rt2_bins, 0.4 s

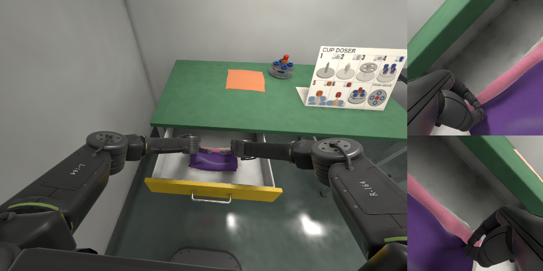R 595 -102 756, -1 0 -100, 100 1 -1, 0, tips 14 33 103, 15 46 104, 6 38 52, -8 36 47, -18 35 43. L 594 81 756, -1 0 -100, -100 -1 1, 0, tips 13 -35 103, 14 -46 104, 5 -38 52, -8 -36 47, -18 -35 43. Base. Head 5 50. Camera 132 7 1440, 64 6 -77, 9 -100 0

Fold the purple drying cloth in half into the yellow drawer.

0 142 128 120 128 128 127 255 128 128 128 128 128 128 128 128 128 128 128 128 128 128 128 142 128 121 128 128 128 255 128 128 128 128 128 128 128 128 128 128 128 128 128 128 128 128 128 128 128 128
